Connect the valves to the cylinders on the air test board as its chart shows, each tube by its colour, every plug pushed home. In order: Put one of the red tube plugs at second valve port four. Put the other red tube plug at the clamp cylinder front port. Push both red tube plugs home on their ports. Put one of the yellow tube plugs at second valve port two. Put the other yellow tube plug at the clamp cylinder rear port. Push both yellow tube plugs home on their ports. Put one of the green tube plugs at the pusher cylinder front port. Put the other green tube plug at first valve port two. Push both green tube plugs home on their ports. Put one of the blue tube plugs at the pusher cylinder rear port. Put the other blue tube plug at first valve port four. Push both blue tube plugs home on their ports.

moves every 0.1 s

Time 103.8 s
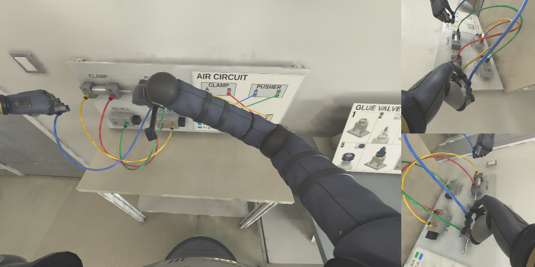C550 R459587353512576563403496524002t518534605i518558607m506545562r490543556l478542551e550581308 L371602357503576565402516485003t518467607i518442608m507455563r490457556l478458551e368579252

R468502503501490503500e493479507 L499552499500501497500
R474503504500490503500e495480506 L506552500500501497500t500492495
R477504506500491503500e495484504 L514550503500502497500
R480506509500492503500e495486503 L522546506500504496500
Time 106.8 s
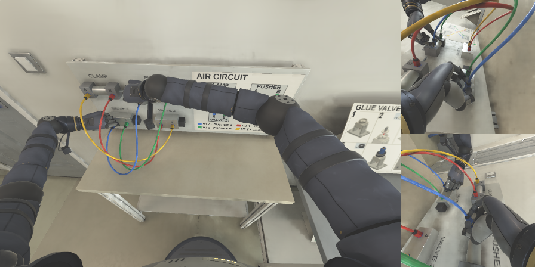C550 R442597370493576565401486506003t517534606i518558609m506545562r490544555l478542550e544562312 L400636373530572562406534506003t518467607i518442608m507455563r490457556l478458551e389597276

R501499503 L500500503
R501498502 L500500503
R502498503 L501500504i502511493
R502498505 L501501505i502510494
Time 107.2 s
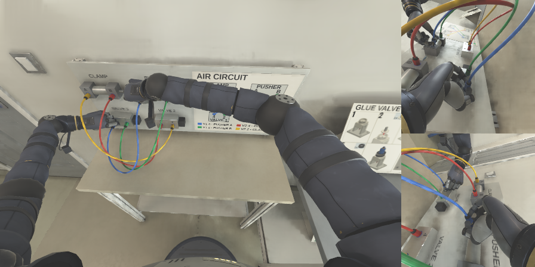C550 R442597371493576565401486506003t517534606i518558609m506545562r490544555l478542550e544562313 L400636374530572562406534506003t518467606i518442608m507455563r490457556l478458551e390596278

R502498506t501510495i503488492r500499501l501500501 L500501506t500490494i503512492
R502498508t501512494i503486491 L500501507t500488493i503514491
R502499508t500514492i502484489 L501501508t500486492i502515490
R501500506t500517491i500484489 Lt500484491i499516490
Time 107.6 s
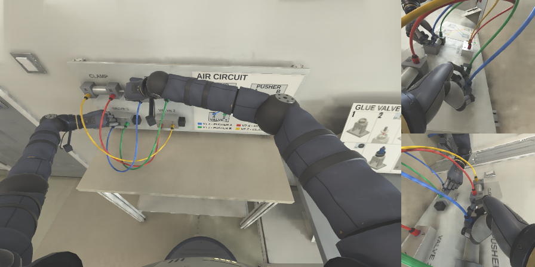C550 R443596373493576565401486506003t519534606i520558608m506545562r490543556l478542551e544562313 L400636376530572562406534506003t518467606i520442607m507455563r490457556l478458551e391595281

Rt501519490i503481487 Lt501482490i502519488
R502500505t501521488i504479485 Lt501481488i503520486
hold
hold
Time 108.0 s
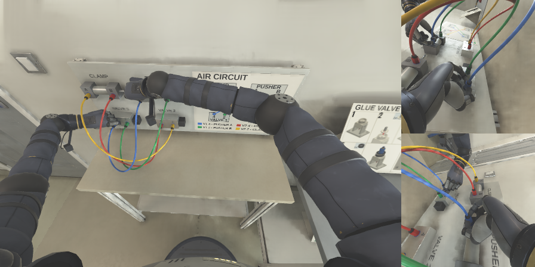C550 R442596373493576565401486506003t518534606i519558608m506545562r490543556l478542551e544562313 L400636376530572562406534506003t518467606i520441608m507455563r490457556l478458551e392595281

hold
L501500504
hold
hold
R501500504t501516491i503484489 L501500503t501485491i502516490
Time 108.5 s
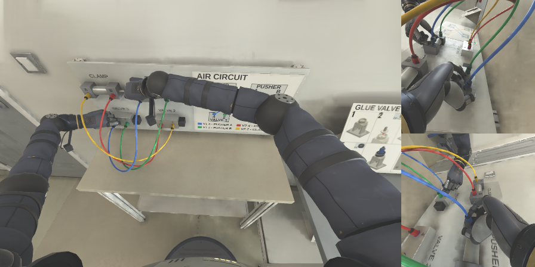C550 R442596373493576565401486506003t518534606i519558608m506545562r490543556l478542551e544562313 L400636376530572562406534506003t518466606i520441608m507455563r490457556l478458551e392595281

R500500502t500506498i501494497 L501500502t500495497i500506497
R500501501t500499500i500501500 L501500501t500501500i500499500
R500501500t500498500i500502500 Lt500503500i501498500
R499501499t500496501i499503500 L500500499t500504500i501496500
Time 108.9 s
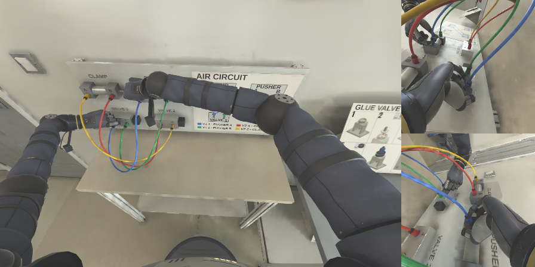C550 R442596372493576565401486506006t518532607i519560608m506545562r490543556l478542551e544562313 L400636376530572563406534506006t518469606i520440608m507455563r490457556l478458551e391595280

R499501497t500495501i499504500 L499500496t499505500i500496500
R500501489t499494500i499507499m500499505r500497503l500498504 L498501487t499504500i498495500m500501505r500501502l500502504
R501500483t499497499i499505499m500498507r500497504l500499503 L498500479t499501500m500501506r500502506l500501503
R501499483t499501499m500499508r500498507l501498506 L499499481m500500506r500501504l501502506
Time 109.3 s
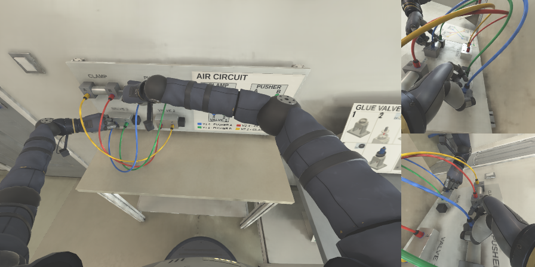C550 R442596367493576565401486506013t518526607i517566607m506544568r490540559l478540554e545563312 L399636369530572562406534505012t517472606i518435608m507456568r490459560l478460554e388598273

R500499489m500500506l500500503 L500499489t500499500m500500506l500500503
Rm500500505r500500504l500500503 Lm500500506r500500502l500500503
R501501500r500500502l500500502 Ll500500502
Rr500500502 Lr500500502
